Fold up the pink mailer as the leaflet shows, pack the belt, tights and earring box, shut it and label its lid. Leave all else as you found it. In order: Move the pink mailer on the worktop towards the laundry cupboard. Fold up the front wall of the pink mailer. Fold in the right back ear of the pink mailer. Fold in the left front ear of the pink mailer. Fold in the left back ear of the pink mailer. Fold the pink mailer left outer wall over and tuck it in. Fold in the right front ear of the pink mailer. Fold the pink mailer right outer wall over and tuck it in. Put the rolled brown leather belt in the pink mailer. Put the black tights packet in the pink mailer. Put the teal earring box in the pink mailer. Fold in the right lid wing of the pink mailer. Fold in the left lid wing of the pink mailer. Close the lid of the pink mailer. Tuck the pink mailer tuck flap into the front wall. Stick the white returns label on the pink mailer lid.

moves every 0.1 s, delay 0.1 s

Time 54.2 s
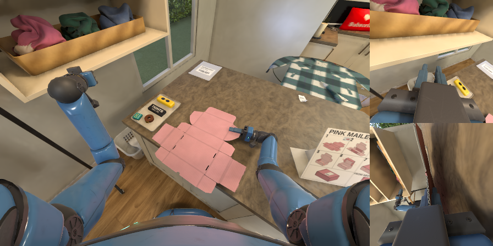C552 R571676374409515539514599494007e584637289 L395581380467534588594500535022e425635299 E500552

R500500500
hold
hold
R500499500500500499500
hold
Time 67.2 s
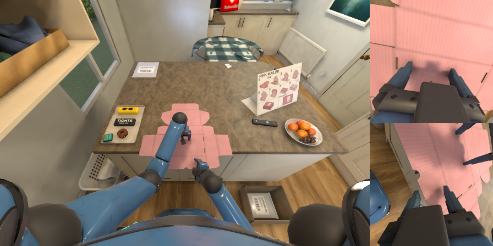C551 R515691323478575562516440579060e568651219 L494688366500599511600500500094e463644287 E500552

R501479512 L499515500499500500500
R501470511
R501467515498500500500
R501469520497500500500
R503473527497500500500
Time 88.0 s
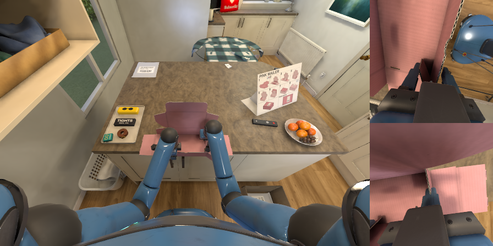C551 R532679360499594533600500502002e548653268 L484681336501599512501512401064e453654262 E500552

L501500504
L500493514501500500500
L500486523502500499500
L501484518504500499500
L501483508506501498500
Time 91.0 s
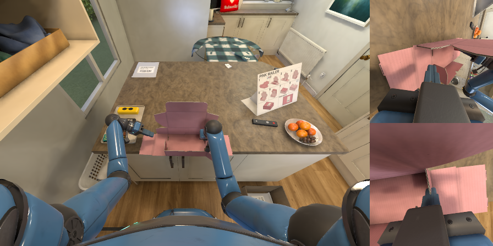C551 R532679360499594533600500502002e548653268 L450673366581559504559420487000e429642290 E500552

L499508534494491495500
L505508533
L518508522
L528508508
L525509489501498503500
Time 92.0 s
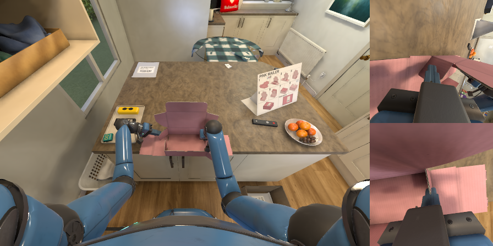C551 R532679360499594533600500502002e548653268 L463679367571567523569428499000e440651274 E500552

L526501490507494522500
L526501497505497523500
L527502503502499524500
L527503508498501524500
L524501514494502523500
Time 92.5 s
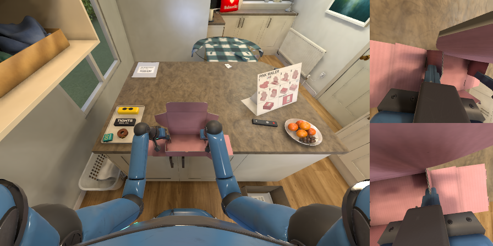C551 R532679360500594534600500501002e548653268 L476679363534587535593464499000e449653269 E500552

L521501517491502521500
L507500504493502515500
L491500486
L477501481499500501500
L469500487
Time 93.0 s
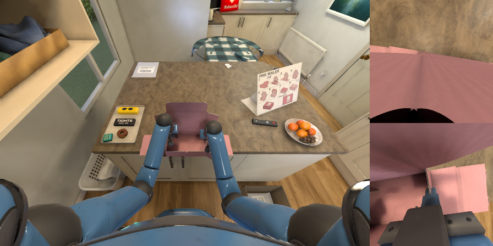C551 R532679360500594534600500501002e548653268 L479679362510596526600491499000e453651274 E500552

L464499494500500500500
L462498498
L461497493505500501500
L460495484512499502500
L463496476515499502500
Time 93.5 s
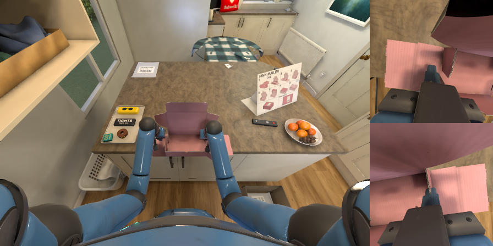C551 R532679360500594534600500501002e548653267 L458677357509594532600491498000e447654263 E500552

L466499471516499503500
L473504467516499503500
L479508464515499503500
L483511462512499504500
L485513463509498504500
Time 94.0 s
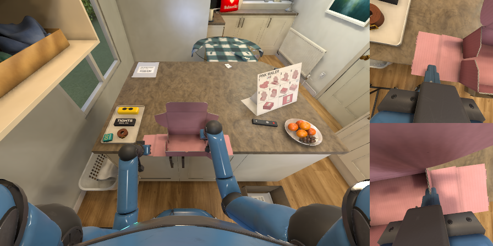C551 R532679360500594534600500501002e548653268 L444678341505583556600495498000e446655233 E500552

L488522475504496506500
L492532491500494508500
L496526500499496506500
hold
hold
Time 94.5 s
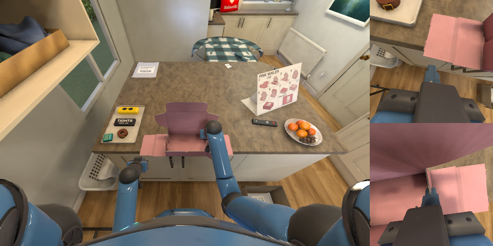C551 R532679360500594534600500501002e548653268 L438689329493578562600506504000e447651214 E500552

hold
hold
hold
L500502503
L500502504
L500502504
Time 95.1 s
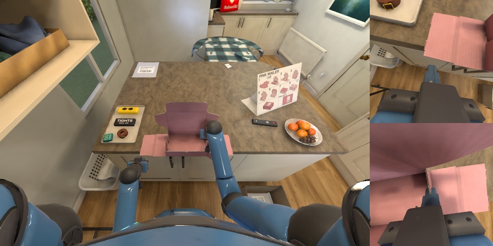C551 R532679360500594534600500501002e548653268 L438689329492578562600506505000e447651214 E500552

hold
hold
L501502503501500500500
L502510512505501499500
L502518522510502497500
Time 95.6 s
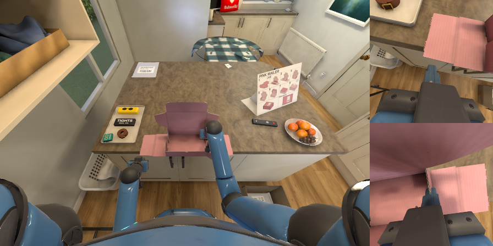C551 R532679360500594534600500501002e548653268 L438690330493577563600506504000e447651214 E500552

L503521526513503496500
L503519524513504495500
L504504515508509492500
L506487507503514488500
L507479503500516486500
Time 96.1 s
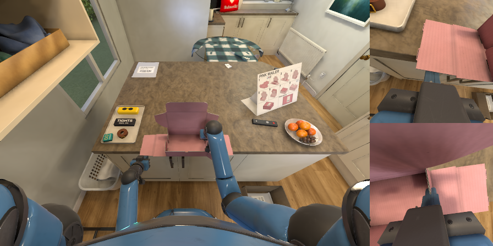C551 R532679360500594534600500501002e548653268 L440695340513564576599491491000e452652219 E500552

L507477503499516486500
L508477504498517486500
L510477504497517486510
L512477504495516486506
L513478503493514486515
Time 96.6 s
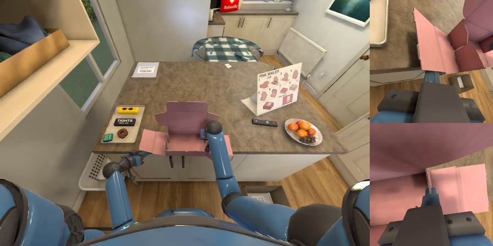C551 R532679360499594534600501500002e548653268 L445683341551559563586465463000e451655233 E500552

L511480504488511487500
L509482507484509490529
L506487520482506493500
R500511500 L504492534482503496522
R500509500 L503494541484501499500
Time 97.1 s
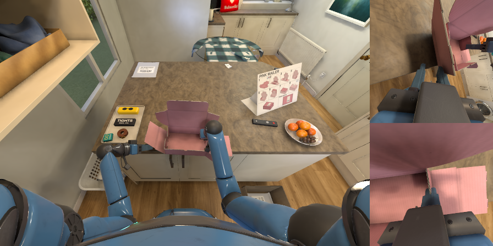C551 R532679360500594534600500500002e548653268 L449674348568562539573442465042e441655255 E500552

R501507501 L502494539486500500504
R501503502494498500500 L504494524491500500500
R500500502492499500500 L507493509495499501513
R500501502 L516486503496499502500
R500502500497499499500 L525479502495499503506
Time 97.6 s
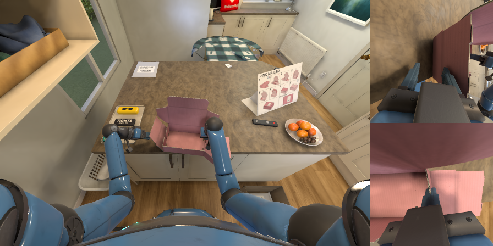C552 R533678360499596528600501501002e548651271 L453669358567569528574438475058e437652269 E500552

L530479501495498503500
L533483502496498504492
L533491505496498507500
L531499506496497511496
L525507503497495514500
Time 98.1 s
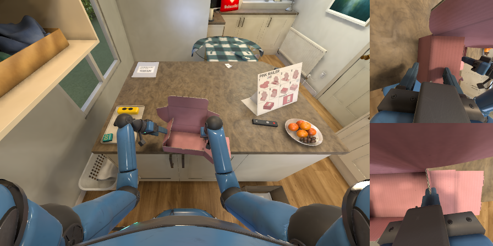C552 R533678360499596528600501501002e548651271 L468663360558578524581445483064e441651273 E500552

L518512501498494517494
L513515499499494519500
L509515499500495519490
L506517499502496514500
L506521499503498507490
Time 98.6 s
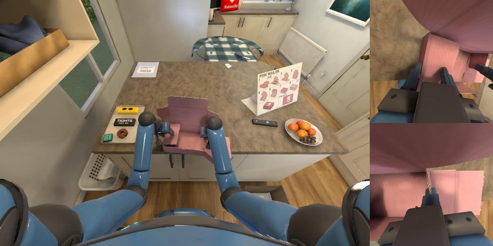C551 R533678360500596528600500500002e548651272 L476669360525592529597476493052e450651274 E500552

L504524499505498504500
L502526499507499503486
L500525500508499503500
L498527499508498504500
L496524499507495505500
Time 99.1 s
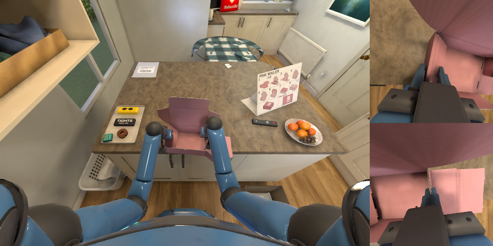C551 R533678360501596528600499500003e547651272 L475678360514590542599487494033e450654263 E500552

L496521499505493507494
L495516499502495508496
L496512499500498507471
L496509500499500505500
L497507500
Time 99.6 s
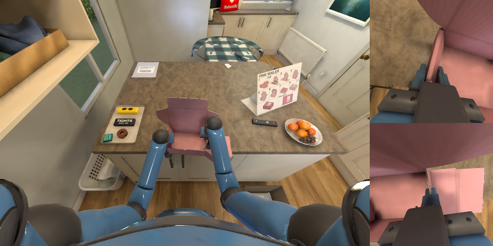C551 R533678360500596528600500501002e547651272 L473682360501588548600499500031e450655259 E500552

L497506500
L497504500
L497502500
L497501500
L498501500
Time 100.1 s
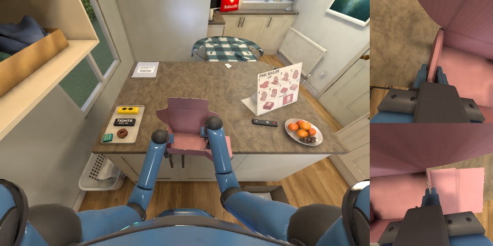C551 R533678360500596528600500501002e547651272 L473681359503588548600497500025e450655259 E500552

hold
hold
L498503500
hold
hold
